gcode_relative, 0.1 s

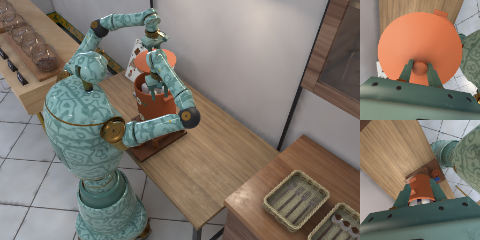R 353 -170 478, 0 0 -100, -95 32 0, 50. L 488 43 533, 1 -2 -100, -100 0 -1, 35. Base. Camera -255 -1067 1429, 44 54 -72, 77 -64 -1

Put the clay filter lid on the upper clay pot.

T2 G91 G1 X-10.5 Y-9.9 Z-13.8 A0.4 B0.2 C0.1 S20.3
